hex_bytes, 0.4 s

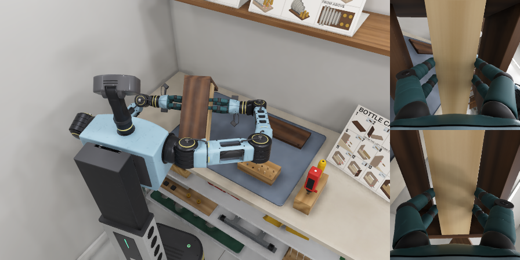R -5 1039 1197, -98 0 19, -12 -77 -63, 62, tips 19 -39 130, 19 39 131, -19 39 131, -19 -39 131. L -122 1040 1222, 98 0 -20, -13 -76 -63, 62, tips 19 39 130, 19 -40 131, -19 -40 131, -19 39 131. Base. Camera 1291, -6 71 71, 100 8 0

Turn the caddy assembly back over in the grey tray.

8686C581083F7A4C9F9318008008008008008008008008008008008007AA6B67F67D67AC35D931800800800800800800800800800800800800800800800
